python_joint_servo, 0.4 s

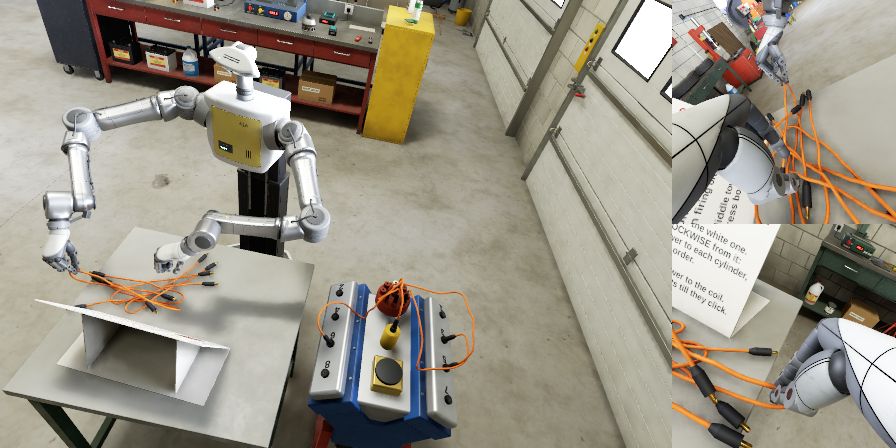R joints 64 59 -80 90 66 -33 48, 755 -251 77, -5 23 -97, 97 22 1, 0, tips 17 42 135, 18 54 135, 7 48 67, -11 47 60. L joints 59 49 -64 109 68 -45 10, 643 47 125, 4 -14 -99, -47 87 -14, 11, tips 15 -32 134, 17 -70 135, 7 -48 80, -11 -43 71. Torso joints 775. Base. Camera 1325 742 1200, -73 -17 -66, -34 93 14
right.servo_j([1.122, 1.030, -1.396, 1.573, 1.144, -0.571, 0.842])
right.gripper.move(0.000)
right.move_thumb(0.017, 0.042, 0.135)
right.move_index(0.018, 0.054, 0.135)
right.move_middle(0.007, 0.048, 0.067)
right.move_ring(-0.011, 0.047, 0.060)
left.servo_j([1.032, 0.850, -1.120, 1.905, 1.184, -0.782, 0.181])
left.gripper.move(0.011)
left.move_thumb(0.015, -0.032, 0.134)
left.move_index(0.017, -0.070, 0.135)
left.move_middle(0.007, -0.048, 0.080)
left.move_ring(-0.011, -0.043, 0.071)
torso.move(0.775)
base.move(0.000, 0.000, 0.000)

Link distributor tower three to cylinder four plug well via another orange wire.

right.move_thumb(0.022, 0.079, 0.116)
right.move_index(0.026, 0.020, 0.115)
left.servo_j([1.062, 0.842, -1.135, 1.880, 1.302, -0.777, 0.025])
left.move_thumb(0.016, -0.032, 0.134)
left.move_ring(-0.011, -0.044, 0.071)
